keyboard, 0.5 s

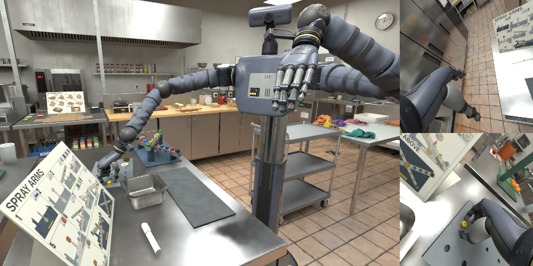R -401 461 881, 1 100 0, -87 1 -50, 15, tips 15 25 124, 15 69 125, 6 43 74, -10 40 66, -21 39 60. L 205 64 517, 0 100 0, 60 0 80, 96, tips 15 12 123, 21 -106 124, 4 -106 125, -13 -107 122, -28 -104 102. Base. Camera 1392, 0 26 97, 100 -1 0

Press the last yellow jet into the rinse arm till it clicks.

R> a1 r1 x6 thumb 0 4 0 index 1 -4 0
